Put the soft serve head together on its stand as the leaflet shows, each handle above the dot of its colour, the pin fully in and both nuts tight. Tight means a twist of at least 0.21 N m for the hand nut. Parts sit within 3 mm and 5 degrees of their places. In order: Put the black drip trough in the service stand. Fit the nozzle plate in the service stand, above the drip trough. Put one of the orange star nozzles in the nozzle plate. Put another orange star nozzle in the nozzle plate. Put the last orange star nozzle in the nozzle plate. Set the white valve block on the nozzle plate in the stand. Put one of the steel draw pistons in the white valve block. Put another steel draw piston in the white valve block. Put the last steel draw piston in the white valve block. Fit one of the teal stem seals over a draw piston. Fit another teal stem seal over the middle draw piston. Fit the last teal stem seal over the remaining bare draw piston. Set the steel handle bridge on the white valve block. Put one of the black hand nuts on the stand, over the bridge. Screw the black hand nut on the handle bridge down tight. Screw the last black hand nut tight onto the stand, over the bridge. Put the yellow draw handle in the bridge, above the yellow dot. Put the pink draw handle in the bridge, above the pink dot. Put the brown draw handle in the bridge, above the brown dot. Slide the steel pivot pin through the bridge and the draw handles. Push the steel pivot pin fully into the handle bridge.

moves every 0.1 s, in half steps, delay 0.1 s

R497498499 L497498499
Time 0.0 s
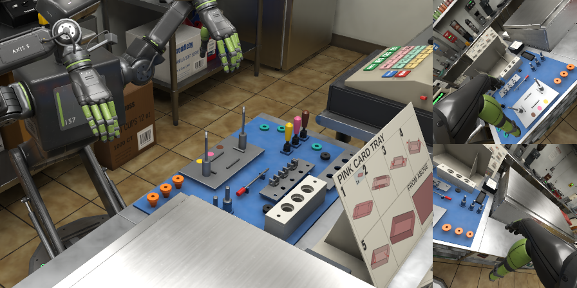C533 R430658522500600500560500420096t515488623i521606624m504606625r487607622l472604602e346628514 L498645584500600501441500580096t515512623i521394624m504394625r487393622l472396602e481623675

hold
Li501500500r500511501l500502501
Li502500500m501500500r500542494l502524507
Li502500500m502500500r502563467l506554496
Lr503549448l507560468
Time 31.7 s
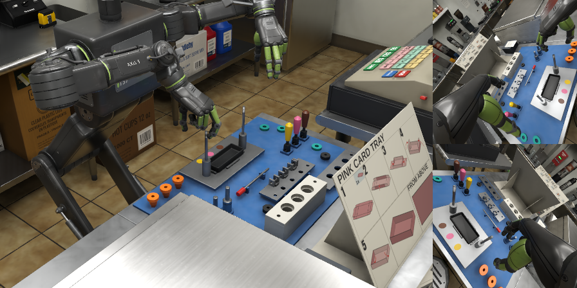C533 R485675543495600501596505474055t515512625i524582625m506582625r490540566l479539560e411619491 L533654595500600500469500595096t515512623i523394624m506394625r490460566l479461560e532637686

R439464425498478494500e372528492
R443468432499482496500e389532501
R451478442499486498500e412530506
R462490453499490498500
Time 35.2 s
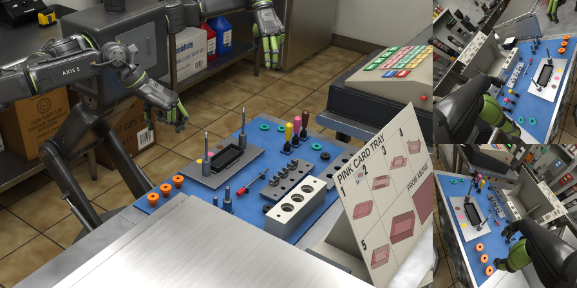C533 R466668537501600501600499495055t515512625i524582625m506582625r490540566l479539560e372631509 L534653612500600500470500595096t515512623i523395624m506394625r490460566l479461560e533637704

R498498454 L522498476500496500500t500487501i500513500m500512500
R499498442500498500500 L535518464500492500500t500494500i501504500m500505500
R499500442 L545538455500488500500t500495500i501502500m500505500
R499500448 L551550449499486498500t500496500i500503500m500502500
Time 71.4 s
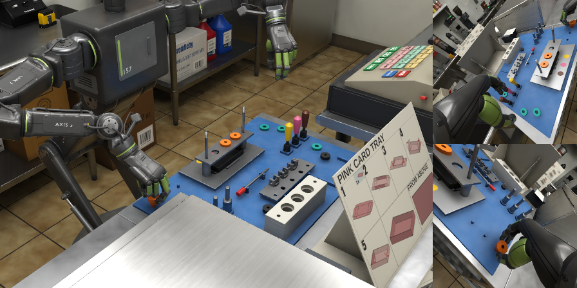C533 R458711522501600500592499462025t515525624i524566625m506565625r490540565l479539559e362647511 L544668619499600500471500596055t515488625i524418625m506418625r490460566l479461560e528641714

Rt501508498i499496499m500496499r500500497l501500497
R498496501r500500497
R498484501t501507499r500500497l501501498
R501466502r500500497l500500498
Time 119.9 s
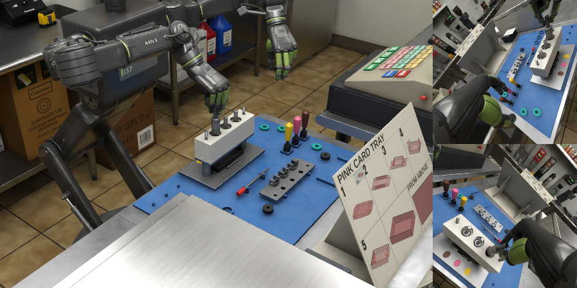C533 R498669560503600499589497454001t515534624i516556626m507545563r490543556l478542551e422617515 L545668619499600500471500596055t515488625i524418625m506418625r490460566l479461560e528642714

hold
hold
hold
R497496497
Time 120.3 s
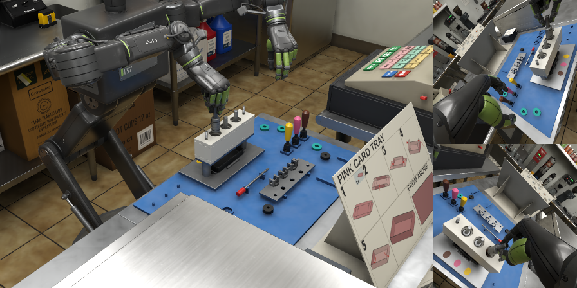C533 R498669560503600499589497454001t515534624i516556626m507545563r490543556l478542551e422617515 L545668619499600500471500596055t515488625i524418625m506418625r490460566l479461560e528642714

hold
R495498497
R496498499
hold
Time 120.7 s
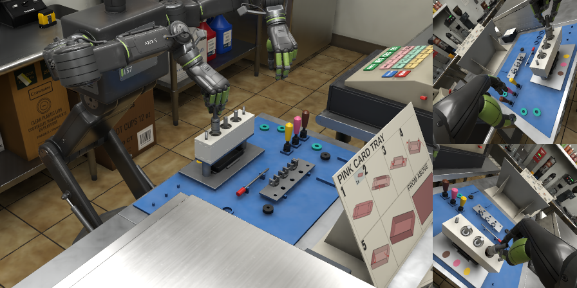C533 R498669559503600499589497454001t515534624i516556626m507545563r490543556l478542551e422617515 L545668619499600500471500596055t515488625i524418625m506418625r490460566l479461560e528642714

hold
R498498501
R498502501
R498508501501500502500
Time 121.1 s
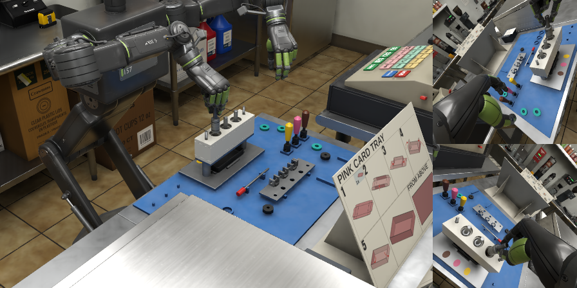C533 R498669559503600499589497454001t515534624i516556626m507545563r490543556l478542551e422617515 L545668619499600500471500596055t515488625i524418625m506418625r490460566l479461560e528642714

R498508501
R497506499
R497504499
R496504499
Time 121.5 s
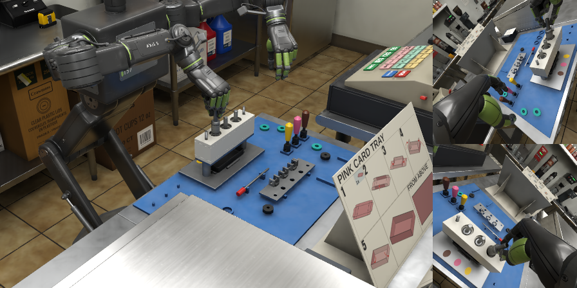C533 R498671559502600499589498454001t515534624i516556626m507545563r490543556l478542551e423618515 L545668619499600500471500596055t515488625i524418625m506418625r490460566l479461560e528642714

R496506499
R496506499
R498506501
R498506501
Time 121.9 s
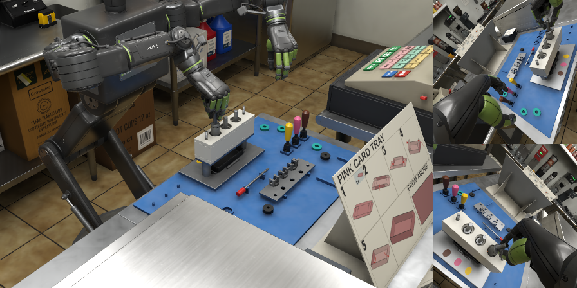C533 R498673559502600499589498454001t515534624i516556626m507545563r490543556l478542551e423619514 L545668619499600500471500596055t515488625i524418625m506418625r490460566l479461560e528642714

R497506499
R496504499
hold
hold
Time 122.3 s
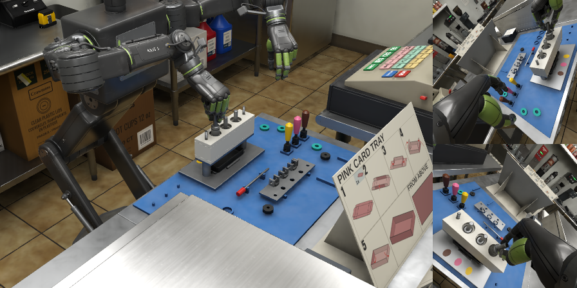C533 R498675559502600499589498454001t515534624i516556626m507545563r490543556l478542551e424620514 L545668619499600500471500596055t515488625i524418625m506418625r490460566l479461560e528642714

hold
R498512501e502502499
R498528501e506510498
R498534501e505516494
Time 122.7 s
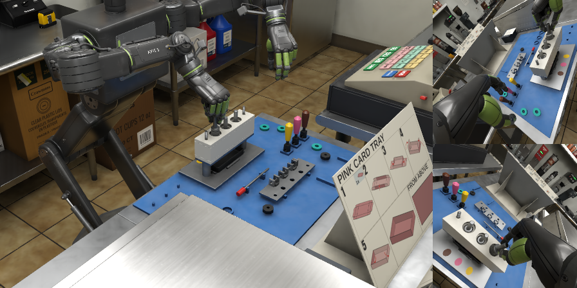C533 R498677560502600499589498454001t515534624i516556626m507545563r490543556l478542551e424620514 L545668619499600500471500596055t515488625i524418625m506418625r490460566l479461560e528642714

R497532499e505518496
R496520499e503512497
R496508501t502509497i502489496e501506497
R496502501t501503499i501496499e502504499
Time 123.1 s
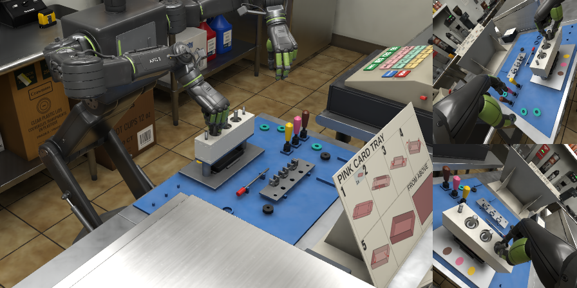C533 R498683559502600499589498454001t515534624i516556626m507545563r490543556l478542551e425624514 L545668619499600500471500596055t515488625i524418625m506418625r490460566l479461560e528642714

Rt500499500i500501500
R497496499t500497500i499503500
Rt500495500i499505500
Rt500490500i499512499m500499505r500500503l501498504
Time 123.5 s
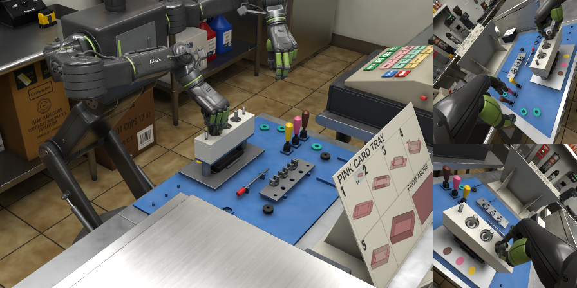C533 R498684559502600499589498454005t515532624i516558626m507545563r490543556l478542551e425624514 L545668619499600500471500596055t515488625i524418625m506418625r490460566l479461560e528642714

Rt500495500i499509499m500499504r500499504l500499503
Rm500499507r500498507l501498505
R498496501t500501500i500501500m500500504r500500504l500500503 Lt500495500i500505500m500505500
R498484501m500501504r500501503l500500503 L496498499
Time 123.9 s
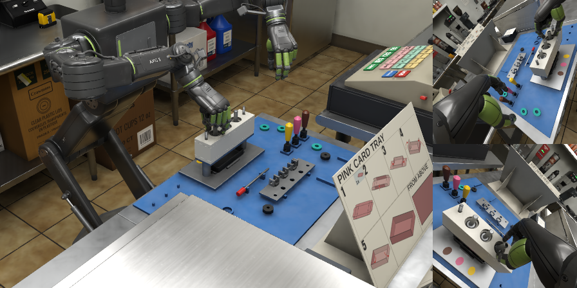C533 R498683559502600499589498454015t515526624i515568625m507544569r490541562l478539556e425624514 L545668619499600500471500596055t515488625i524418625m506418625r490460566l479461560e528642714

R496470499i500499500m500500502r500500502l500500502 L494500500500498500500i500505500m500505500
R495454497m499500502r500500502 L490522501500492500500t500493499i500503500r500500499l500500499
R494442495502496499500m499500502l501500501e480470502 L488550502501488497500t500500499i500501500m500500501r499500500
R484440482500492500500m500500502r500499501l501500501 L486576502501484497500t500501500m500500501r500500501
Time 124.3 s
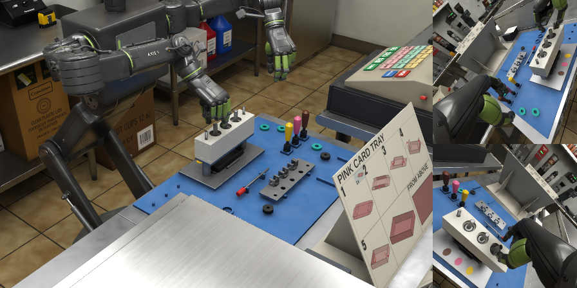C533 R498676559502600499589498454015t515526624i515568625m506544572r490542564l478539558e424621514 L544672619499600500467500594042t515481624i524424625m506424625r490460566l478461559e528642714

R468446466500488500500m500500502r500499501 L485592500500480500500r500500501
R454460445500484500500 L484600501500476500500m500501500l501500500
R443470430500480500500r500499501l500500501 L484602501499474498500
R437480425501476502500 L485596500499478498500e501516497
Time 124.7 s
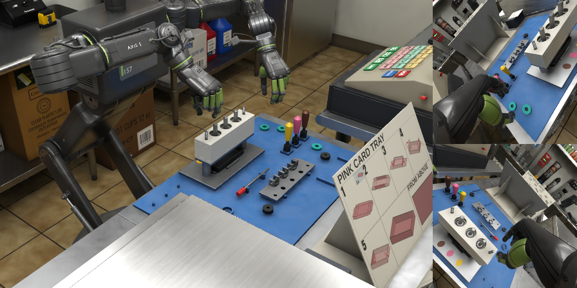C533 R491666550502600499593498463015t515526624i515568625m506544574r490541565l479539559e410619510 L541693619500600500452500588044t515483624i524424625m506424626r490460566l479461559e526647717

R437486425503474501500 L488588502500482500500
R439490425501476502500 L492572500500484500500
R440494427501476502500 L494558502500490500500
R443498432500478500500 L498540501499496498500
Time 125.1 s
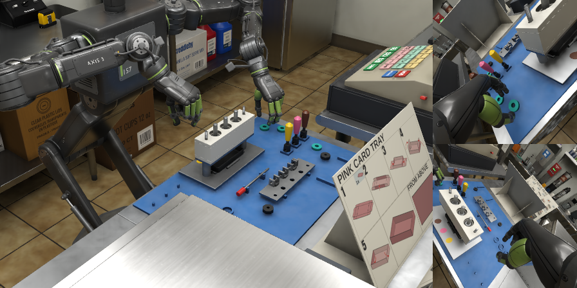C533 R478663534501600500598499481015t515526624i515568625m506544574r490540566l478539560e387627507 L539711619500600500441500581044t515483624i524424625m506424626r490460566l479461559e527651715

R450504440500482500500 L498526501
R460510452499486503500e453514510 L498512501
R470514463499490503500
R481516479500494500500
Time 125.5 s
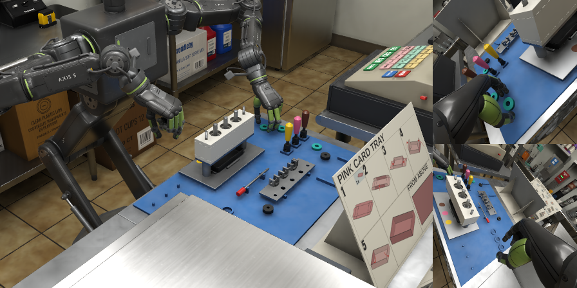C533 R468665521501600500600499494015t515526624i515568625m506544574r490540566l478539560e372633509 L539717619500600500440500580044t515483624i524424625m506424626r490460566l479461559e527653714

R489516491 L499498503
R495508497
R498502501
hold
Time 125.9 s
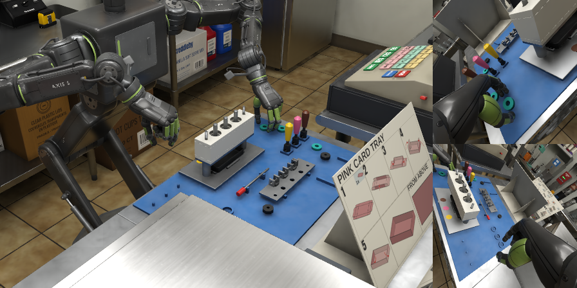C533 R466668519501600500600499495015t515526624i515568625m506544574r490540566l478539560e368635510 L539717619500600500440500580044t515483624i524424625m506424626r490460566l479461559e527653714

hold
R499498503
hold
R499498504 L501498502
hold
R501498504
hold
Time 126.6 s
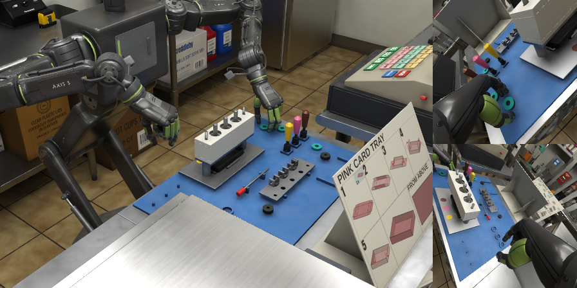C533 R466668520501600500600499495015t515526624i515568625m506544574r490540566l478539560e368635509 L539717620500600500440500580044t515483624i524424625m506424626r490460566l479461559e527653714

hold
hold
L498500501500498500500
L498504501t500495500i500505500m500506499
hold
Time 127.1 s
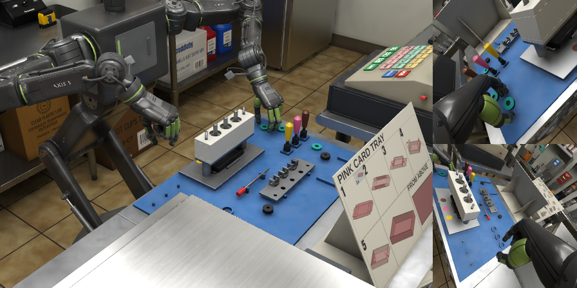C533 R467668520501600500600499495015t515526624i515568625m506544574r490540566l478539560e368635509 L539717620500600500440500580044t515483624i524424625m506424626r490460566l479461559e527653714

Lt500495500i500505500m500506500
Lt500496500i500505500m500505500
Lt500496500i500505500m500505500
Lt500496500i500505500m500505500
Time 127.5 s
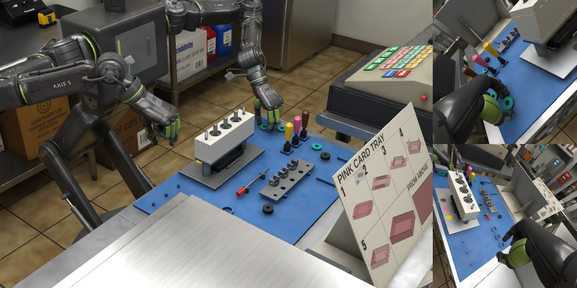C533 R467668520501600500600499495015t515526624i515568625m506544574r490540566l478539560e368635509 L539717619500600500439500580032t515477624i524430625m506431625r490460566l479461559e527654714

Lt500495500i500505500m500505500
Lt499500500i500506500m500499500
Lt500496499i500502499m500502499r500500499
Lt501491497i499503498m500504498r500500497l500500498
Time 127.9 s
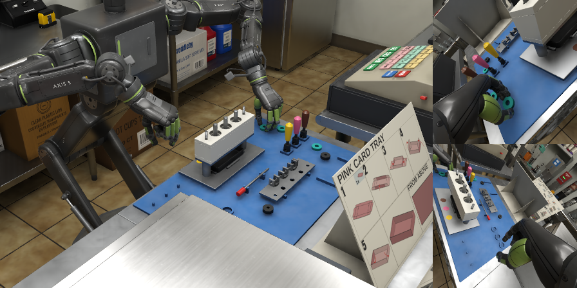C533 R467668520501600500600499495015t515526624i515568625m506544574r490540566l478539560e368635509 L539717619500600500439500580026t515476625i524435626m506434626r490460566l479461559e527654714

Lt501491498i499502499m500504499
Li499503499r500500497l501500497
L500496500i499504499r500500497
L498482501r500500497l500500498
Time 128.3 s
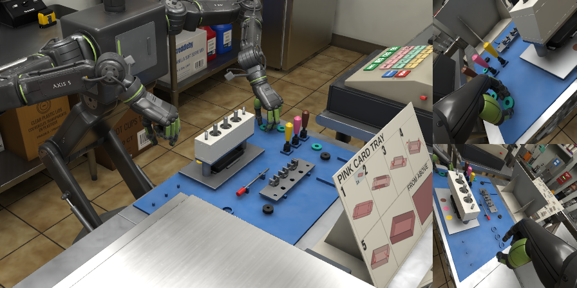C533 R467668520501600500600499495015t515526624i515568625m506544574r490540566l478539560e368635509 L539717619500600500439500580025t515475624i524434625m506435625r490460563l479461557e527654714

L498464501r500500497l500500498
L497440497
L491420492t501492498m500504498r500499498l500499498
L483408480500498500500r500499498
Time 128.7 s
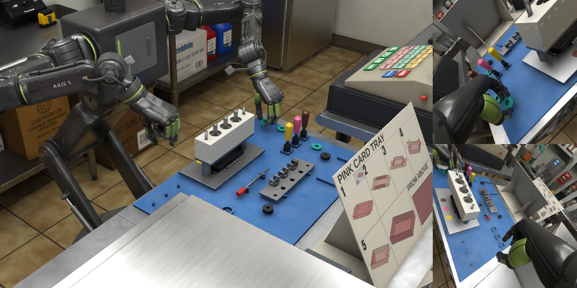C533 R467668520501600500600499495015t515526624i515568625m506544574r490540566l478539560e368635509 L539710619500600500439500580025t515475624i523435625m506435625r490460560l479461554e527652715

L477404467t501491498
R498498501 L469408453503496501500t500490498i500505499m500504499r500499498l500499499e537474443
L461416443t500489498m500505499l500499499
L455428435500498500500l500499499
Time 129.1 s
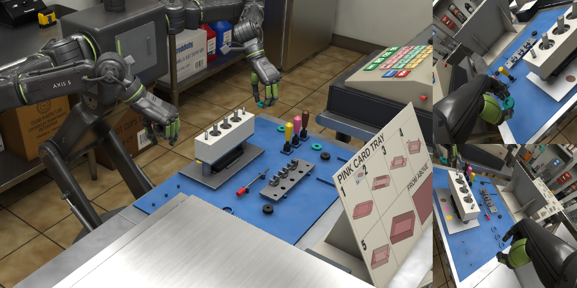C533 R467668520501600500600499495015t515526624i515568625m506544574r490540566l478539560e368635509 L534690612500600500438500578025t515475624i524435625m506435625r490459558l478460553e532647707

L448438428500496500500t501490498r499499499l500499499
L445448423500496500500
L443456419e517466380
L441466418500498500500
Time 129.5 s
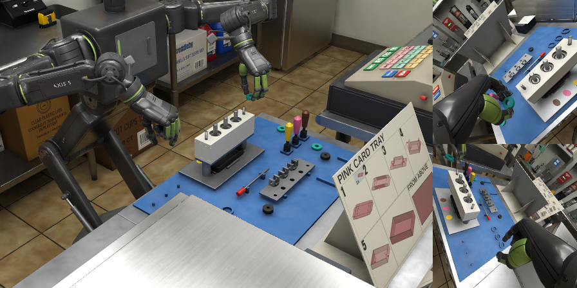C533 R467668520501600500600499495015t515526624i515568625m506544574r490540566l478539560e368635509 L524677597500600501436499577024t515474624i524435625m506435626r490458557l478458551e539641684

L440472416500496500500
L440478416
L440482416497498499500
L444488421497498499500e470478398
